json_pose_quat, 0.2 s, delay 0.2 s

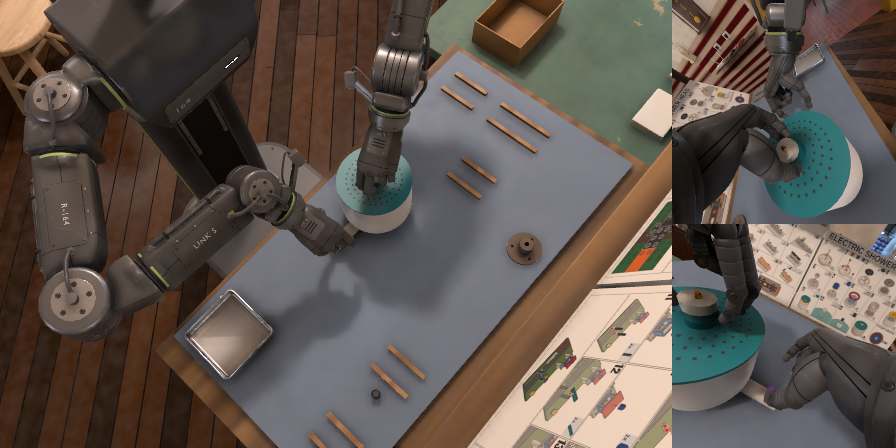R 451 -26 942, -1 33 -94, 100 2 0, 31, tips 12 10 104, 12 70 105, 6 36 62, -8 34 55, -18 32 50. L 442 76 997, 1 2 -100, -37 93 1, 37, tips 13 -15 104, 20 -64 106, 5 -64 105, -9 -33 54, -19 -33 48. Base. Camera 775 -229 1904, -33 20 -92, 72 69 -11
{"right": {"position": [0.451, -0.026, 0.942], "rotation": [0.120, -0.690, -0.704, -0.118], "gripper": 0.031, "thumb": [0.012, 0.010, 0.104], "index": [0.012, 0.070, 0.105], "middle": [0.006, 0.036, 0.062], "ring": [-0.008, 0.034, 0.055], "little": [-0.018, 0.032, 0.050]}, "left": {"position": [0.442, 0.076, 0.997], "rotation": [0.004, -0.188, 0.982, 0.008], "gripper": 0.037, "thumb": [0.013, -0.015, 0.104], "index": [0.020, -0.064, 0.106], "middle": [0.005, -0.064, 0.105], "ring": [-0.009, -0.033, 0.054], "little": [-0.019, -0.033, 0.048]}, "base": [0.000, 0.000, 0.000]}

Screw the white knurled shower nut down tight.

{"right": {"position": [0.442, -0.030, 0.920], "rotation": [0.124, -0.698, -0.694, -0.124], "thumb": [0.012, 0.009, 0.104], "little": [-0.018, 0.032, 0.049]}, "left": {"position": [0.441, 0.075, 0.997], "rotation": [-0.001, -0.430, 0.903, 0.003], "thumb": [0.012, -0.014, 0.104], "index": [0.020, -0.064, 0.105], "ring": [-0.009, -0.033, 0.055], "little": [-0.019, -0.033, 0.049]}}
